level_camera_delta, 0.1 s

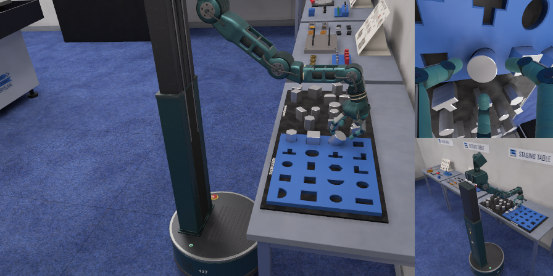R 461 798 1303, -27 93 23, -72 -36 60, 68, tips 0 -43 153, 37 21 153, -37 21 153. Base. Camera 1708, -5 51 86, 100 10 0

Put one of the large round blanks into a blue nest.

R501511499504500506501t500500500i500500500m500500500 B500500500
